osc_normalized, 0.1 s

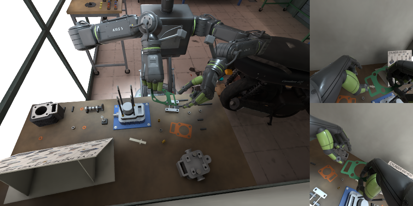R 512 -103 1065, 6 7 -100, 100 -7 6, 0, tips 17 34 107, 19 54 109, 7 45 62, -10 43 56, -22 42 51. L 567 -15 1072, 8 -76 -64, -99 0 -11, 33, tips 15 -14 125, 15 -82 126, 6 -44 74, -10 -40 66, -21 -39 60. Base. Camera 859 -168 1498, -55 9 -83, 11 99 3

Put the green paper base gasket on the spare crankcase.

[0.000, 0.000, 0.000, 0.000, 0.000, 0.000, 1.00, 0.000, 0.000, 0.000, 0.000, 0.000, 0.000, 0.000, 0.000, 0.000, 0.000, 0.000, 0.000, 0.000, 0.000, 0.000, -0.017, -0.002, -0.010, -0.018, 0.008, -0.006, -0.08, 0.000, 0.000, 0.000, 0.000, 0.000, 0.000, 0.000, 0.000, 0.000, 0.000, 0.000, 0.000, 0.000, 0.000, 0.000, 0.000, 0.000, 0.000]
